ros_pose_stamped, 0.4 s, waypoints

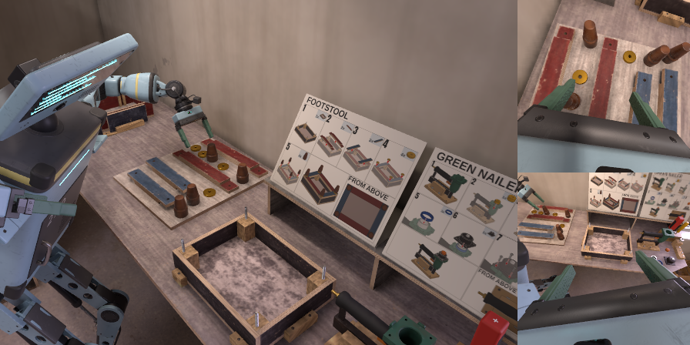R 293 -303 464, 59 59 -56, 80 -53 28, 110. L 366 533 148, 44 -40 -80, -69 -73 -1, 99. Base. Camera 713 -876 923, -7 84 -54, 100 8 -1
right_pose: {position: {x: 0.2926, y: -0.3035, z: 0.4642}, orientation: {x: -0.745, y: -0.474, z: -0.458, w: 0.102}}
right_gripper: {position: 0.1100}
left_pose: {position: {x: 0.3659, y: 0.5328, z: 0.1482}, orientation: {x: 0.882, y: -0.352, z: 0.295, w: 0.109}}
left_gripper: {position: 0.0990}
base: {forward: 0.0000, left: 0.0000, turn_left: 0.000}

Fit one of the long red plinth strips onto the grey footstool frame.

right_pose: {position: {x: 0.2928, y: -0.3033, z: 0.4642}, orientation: {x: -0.745, y: -0.474, z: -0.458, w: 0.102}}
left_pose: {position: {x: 0.3598, y: 0.5303, z: 0.0317}, orientation: {x: 0.882, y: -0.351, z: 0.293, w: 0.116}}
left_gripper: {position: 0.0640}
base: {forward: 0.0000, left: 0.0001, turn_left: 0.000}
